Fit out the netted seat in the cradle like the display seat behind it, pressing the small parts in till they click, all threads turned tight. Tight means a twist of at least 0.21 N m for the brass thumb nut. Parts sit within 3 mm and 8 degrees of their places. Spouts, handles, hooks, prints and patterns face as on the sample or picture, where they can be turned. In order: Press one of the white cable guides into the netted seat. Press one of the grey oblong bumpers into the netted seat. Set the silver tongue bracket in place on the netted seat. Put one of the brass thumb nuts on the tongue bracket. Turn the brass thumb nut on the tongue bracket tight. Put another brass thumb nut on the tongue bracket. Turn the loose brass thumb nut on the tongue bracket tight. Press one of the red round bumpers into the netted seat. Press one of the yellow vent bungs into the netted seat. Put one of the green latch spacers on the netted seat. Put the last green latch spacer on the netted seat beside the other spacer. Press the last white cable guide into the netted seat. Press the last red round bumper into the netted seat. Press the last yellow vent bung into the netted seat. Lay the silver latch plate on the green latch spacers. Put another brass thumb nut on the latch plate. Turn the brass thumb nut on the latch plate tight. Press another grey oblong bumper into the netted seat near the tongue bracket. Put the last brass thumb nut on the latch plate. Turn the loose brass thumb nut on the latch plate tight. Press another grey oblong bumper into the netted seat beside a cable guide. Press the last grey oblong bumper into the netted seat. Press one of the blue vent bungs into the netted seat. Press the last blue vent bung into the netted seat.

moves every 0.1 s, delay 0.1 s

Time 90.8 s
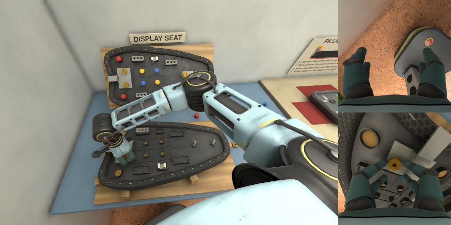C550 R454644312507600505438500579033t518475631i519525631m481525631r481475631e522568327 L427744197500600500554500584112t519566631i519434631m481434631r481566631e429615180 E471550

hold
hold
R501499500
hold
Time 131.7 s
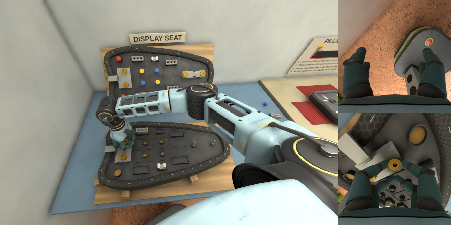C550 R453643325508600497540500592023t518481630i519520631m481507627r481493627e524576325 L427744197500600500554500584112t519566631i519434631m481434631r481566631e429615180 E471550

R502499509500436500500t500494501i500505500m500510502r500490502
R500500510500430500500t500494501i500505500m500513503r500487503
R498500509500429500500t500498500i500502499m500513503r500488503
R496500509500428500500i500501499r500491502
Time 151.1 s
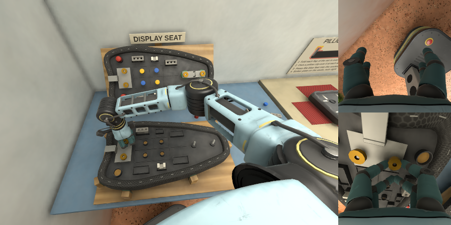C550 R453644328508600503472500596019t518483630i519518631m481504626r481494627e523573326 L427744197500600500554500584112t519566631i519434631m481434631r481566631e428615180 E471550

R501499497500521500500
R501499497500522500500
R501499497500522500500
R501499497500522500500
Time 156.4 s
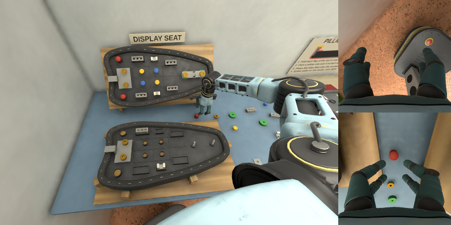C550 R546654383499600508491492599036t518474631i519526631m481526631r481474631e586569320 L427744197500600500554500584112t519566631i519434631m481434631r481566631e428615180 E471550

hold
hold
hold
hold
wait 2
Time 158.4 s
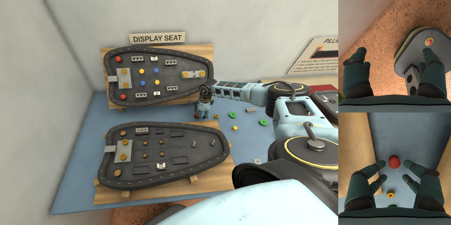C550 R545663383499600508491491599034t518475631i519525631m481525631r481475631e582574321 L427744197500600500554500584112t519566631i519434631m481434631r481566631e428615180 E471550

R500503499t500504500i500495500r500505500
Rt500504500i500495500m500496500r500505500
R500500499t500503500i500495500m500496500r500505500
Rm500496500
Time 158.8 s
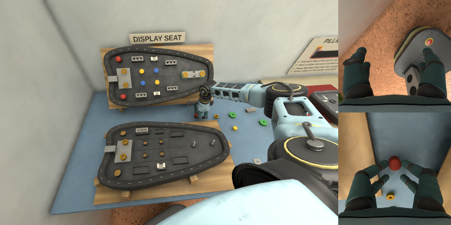C550 R545664383499600509491491599023t518481631i519520631m481520631r481480631e582574321 L427744197500600500554500584112t519566631i519434631m481434631r481566631e428615180 E471550

Rt500512495i500479491m500480492r500520491
Rt500524488i500463479m500465480r500535479
Rt500527485i500459473m500465476r500536475
Rt500523488i500464478m500479486r500521486
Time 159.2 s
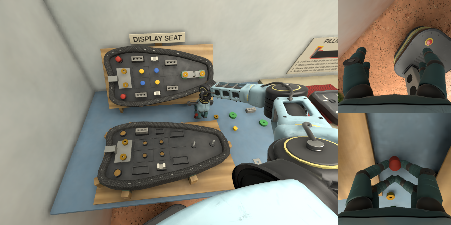C550 R545664383499600509491491599018t518484630i519518630m481505626r481495626e582574321 L427744197500600500554500584112t519566631i519434631m481434631r481566631e428615180 E471550

Rt500522490i500465480m500480488r500520488
Rt500521491i500466482m500481489r500519489
Rt500520491i500467482m500482489r500518489
Ri500468483m500483490r500517490
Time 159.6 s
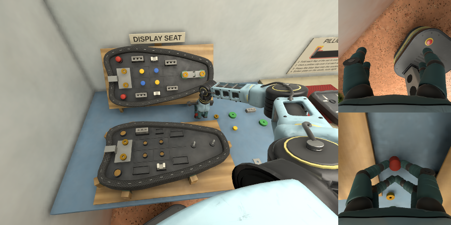C550 R545664383499600509491491599017t518484630i519518631m481506626r481495626e582574321 L427744197500600500554500584112t519566631i519434631m481434631r481566631e428615180 E471550

Rt500518492i500470485m500485491r500515491
R500495499t500516493i500473487m500487493r500513493
R500488499t500516494i500474488m500488494r500512494
R500475499t500515494e509486498
R500458499i500475488r500511494
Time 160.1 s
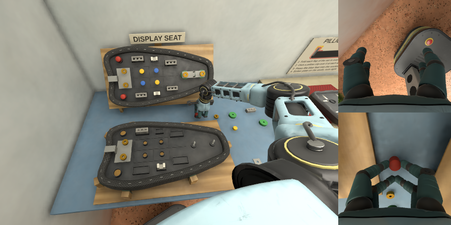C550 R545661383499600509491491599018t518484630i519518631m481506627r481495626e583572321 L427744197500600500554500584112t519566631i519434631m481434631r481566631e428615180 E471550

R500442499t500515495i500476490m500489495r500510495
R500429499t500514495i500477490m500490495r500509495
R499422498m500491496r500509496
R496419497t500512496i500479492m500493497r500507497
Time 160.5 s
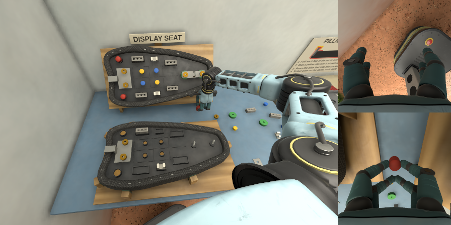C550 R545641383499600509491491599018t518484630i519518631m481506627r481495627e589565319 L427744197500600500554500584112t519566631i519434631m481434631r481566631e428615180 E471550

R489424495t500511497i500481493m500495498r500505498
R480433491t500510496i500483493m500496498r500504498
R467451485t500509497i500485494m500498499r500502499
R453473479t500508498i500488496m500500499r500499500
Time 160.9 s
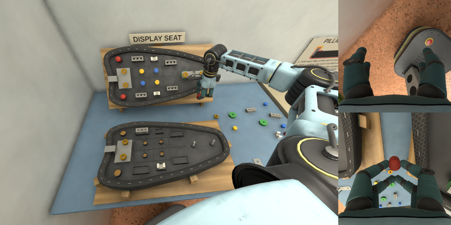C550 R539619381499600509491491599019t518483631i519518631m481507627r481494627e590560319 L427744197500600500554500584112t519566631i519434631m481434631r481566631e428615180 E471550

R440492473t500507498i500489496m500501500
R432505470r500499501e471503519
R428510468t500507498i500490497m500501501
R427512467500500500500i500489496
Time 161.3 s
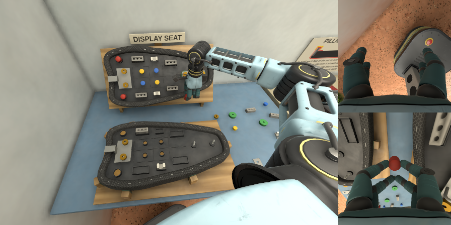C550 R519618372499600509491491599019t518483631i519518631m481508628r481493628e582560324 L427744197500600500554500584112t519566631i519434631m481434631r481566631e428615180 E471550

R427512467
R427512466t500506498i500490497r500499500
R427512467i500491497m500501500r500498500
R426512467t500505499i500492498m500502501r500497501
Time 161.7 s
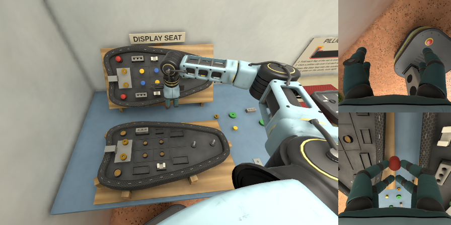C550 R495622362500600509491491599020t518483631i519518631m481509628r481492628e566564330 L427744197500600500554500584112t519566631i519434631m481434631r481566631e428615180 E471550

R426513467
R426513467t500506498i500491497m500501500r500499500
R427513467
R427512467t500505498i500493497m500502500r500499500
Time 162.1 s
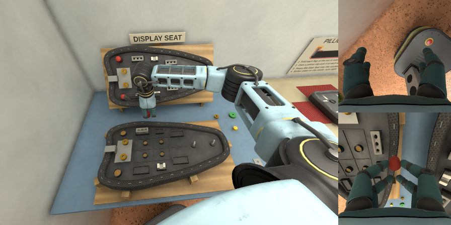C550 R474626353500600509491491599020t518483631i519519631m481510629r481490629e551566332 L427744197500600500554500584112t519566631i519434631m481434631r481566631e428615180 E471550

R431512469i500492497m500501500
R438511472t500507497i500489496m500498499r500502499
R453515478t500510496i500484494m500493497r500507497
R470521485t500513495i500479492m500489495r500511495
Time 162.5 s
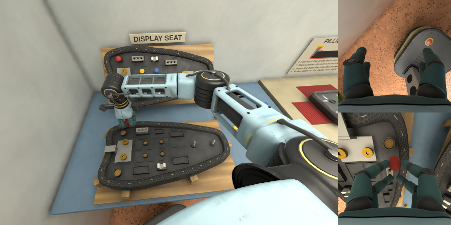C550 R450631343500600508491492599019t518483630i519519631m481509628r481492628e526569328 L427744197500600500554500584112t519566631i519434631m481434631r481566631e429615180 E471550

R486523493t500513495i500477491m500488495r500512495
R495520498i500478491m500491496r500508496
R500514499i500480492m500493497r500507497
R501508499t500511496i500482493m500495498r500505498
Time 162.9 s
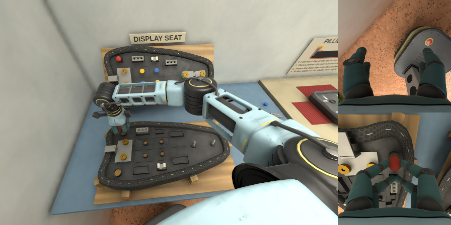C550 R446637341500600509491491599018t518484630i519518631m481506627r481495627e522572326 L427744197500600500554500584112t519566631i519434631m481434631r481566631e429615180 E471550

R501504500t500510497i500484494m500497499r500503499
Rt500509497i500485495m500498499r500502499
Ri500486495m500498499r500502499
Rt500508498i500487496m500499500r500501500
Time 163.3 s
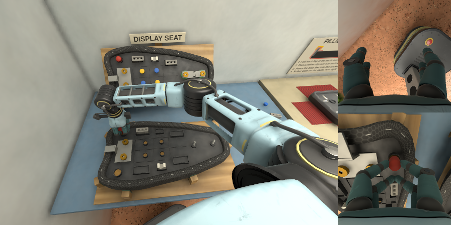C550 R446639341499600509491491599019t518483631i519518631m481507627r481494627e521573325 L427744197500600500554500584112t519566631i519434631m481434631r481566631e429615180 E471550

Rt500507498i500488496m500499500r500501500
Rm500501500r500499500
R501499499t500506498i500490497m500501500r500499500
Rt500505498i500491497m500503501r500497501
R502499499i500492497
Rt500506498i500490497m500501500r500499500
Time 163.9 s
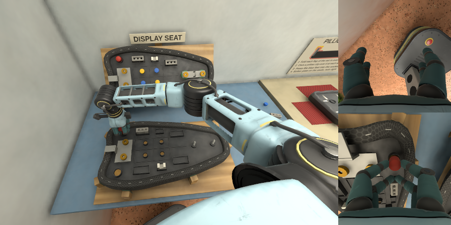C550 R446639341499600509491491599020t518483631i519518631m481509628r481492628e521573325 L427744197500600500554500584112t519566631i519434631m481434631r481566631e429615180 E471550

Rt500509497i500487495m500496498r500504498
Rt500511497i500483494m500493497r500507497
Rt500512496i500481493m500492497r500508497
Rt500511496i500482493
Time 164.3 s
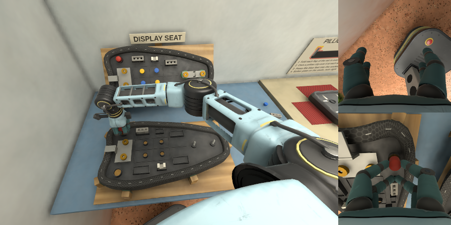C550 R446639341499600509491491599019t518483631i519518631m481507627r481494627e522573325 L427744197500600500554500584112t519566631i519434631m481434631r481566631e429615180 E471550

Rt500509497i500485495m500497499r500503499
R502500500t500506498i500489497m500502501r500498501
R502501500t500505498i500491497m500503501r500497501
R502502500t500504499i500492498m500504502r500496502
R502503499t500503499i500493498m500504501r500496501
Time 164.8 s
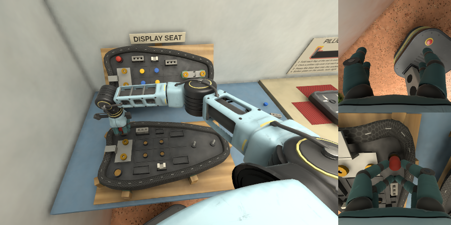C550 R446639341499600509491491599020t518483631i519519631m481509628r481492628e522573325 L427744197500600500554500584112t519566631i519434631m481434631r481566631e429615180 E471550

R502504499t500505498i500491497m500501500r500498500
R502505499
R501506500t500507498i500488496m500497499r500503499
R501506500t500511496i500483493m500492496r500509496
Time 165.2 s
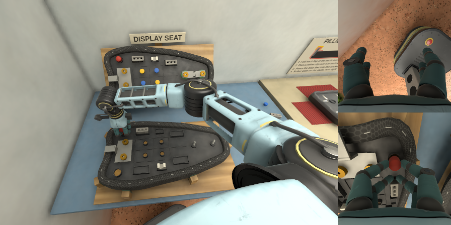C550 R446641341499600509491491599020t518483631i519519631m481510628r481490628e522574325 L427744197500600500554500584112t519566631i519434631m481434631r481566631e429615180 E471550

R501505499t500514495i500478491m500488495r500512495
R501503499t500513495i500479492m500491496r500509496
Rt500511496i500481493m500494498r500505498
R502499500t500509497i500484494m500498499r500503499
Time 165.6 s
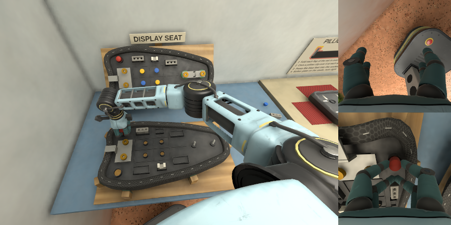C550 R446642341499600509491491599019t518484630i519519631m481506627r481494627e522574325 L427744197500600500554500584112t519566631i519434631m481434631r481566631e429615180 E471550

hold
Rm500497499
hold
hold
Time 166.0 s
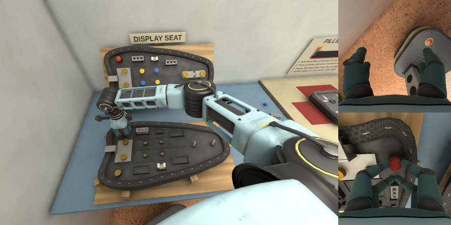C550 R446642341499600509491491599019t518484630i519519631m481507627r481494627e522574325 L427744197500600500554500584112t519566631i519434631m481434631r481566631e429615180 E471550

hold
R502503499t500511496i500481492m500494497r500506497
R502506499t500518492i500470485m500484491r500515491
R502508499t500522490i500465481m500479487r500521487
R502510500t500522490i500465480r500521487
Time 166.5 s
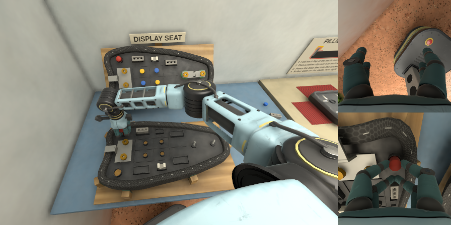C550 R446642341499600509491491599018t519484630i519518631m481506627r481495627e522574325 L427745197500600500554500584112t519566631i519434631m481434631r481566631e429615180 E471550

R502510500i500464479m500479487r500521487
R502512500t500522490m500479486r500521486
R502513500i500463479
R502513500t500523488i500462477m500477484r500523484
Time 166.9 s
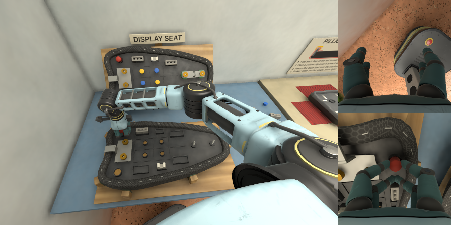C550 R446643342498600509491491599018t519485630i519519631m481506627r481495627e521575326 L427745198500600500554500584112t519566631i519434631m481434631r481566631e428615181 E471550

Rt500524488i500460476m500476483r500524483
Rt500525487i500459474m500475481r500525481
Rt500526486i500456470m500472478r500528478
Rt500527485i500454469m500471477r500529477
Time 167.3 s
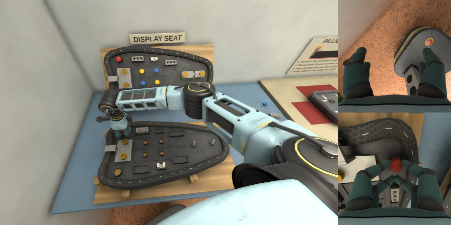C550 R445644342497600509491490599017t519486628i519519631m481505626r481496626e521575326 L427745198500600500554500584112t519566631i519434631m481434631r481566631e428615181 E471550

Rt500528484i500454467m500470476r500530476
Ri500453466m500469475r500530475
R503513501r500531475
R503514501
R503516501
Rm500469474r500531474
hold
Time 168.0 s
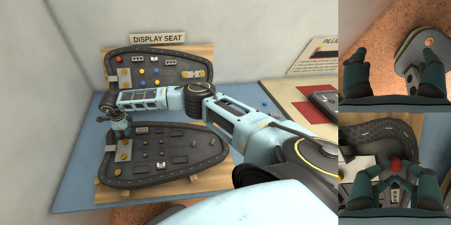C550 R445644342497599510491490599017t518487628i519520631m481505626r481496626e521575326 L427745198500600500554500584112t519566631i519434631m481434631r481566631e428615181 E471550

Rt500528484i500452465
R502515501t500529483i500451463m500468472r500532472
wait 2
R503511501
R503506501t500523488i500459475m500473480r500526480
R503502501t500508497i500484495m500490495r500510495
R502499501t500499500i500501500m500501500r500499500
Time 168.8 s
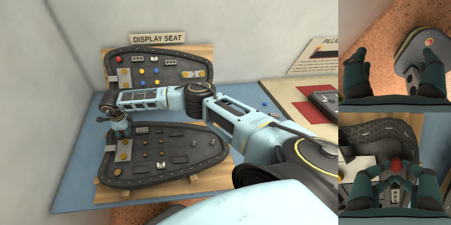C550 R446644342497600510491490599017t518487628i519520631m481505626r481496626e522575326 L427745198500600500554500584112t519566631i519434631m481434631r481566631e428615181 E471550

R502499501t500497500i500503500m500503500r500497500
Rt500496500i500505500m500504500r500495500
R502499500t500492502i500506500m500512502r500487502
Rt500490502i500503500m500514503r500486503
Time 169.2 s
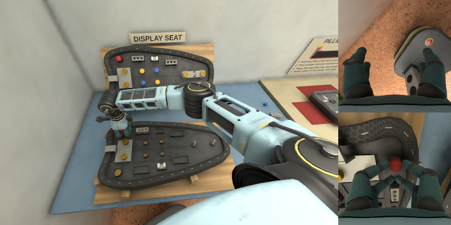C550 R446644341499600509491491599026t518482628i519524631m481509627r481491627e521575325 L427744197500600500554500584112t519566631i519434631m481434631r481566631e428615180 E471550

Rt500492502i500501500m500513503r500487503
R501498499t500498501i500499500r500492502
R501492499m500505501r500495501
R503484500t500500501m500504501r500496501
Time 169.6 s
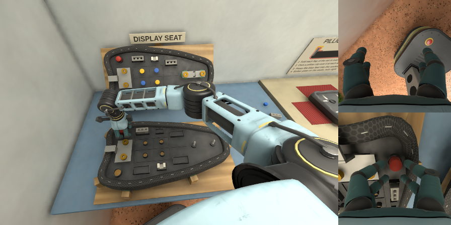C550 R446643341499600509491491599036t518474631i519526631m481523630r481478630e521574325 L427744197500600500554500584112t519566631i519434631m481434631r481566631e429615180 E471550

R510474501500501500500
R521468502500503500500t500499500
R541474504499508500500
R559484506499513500500
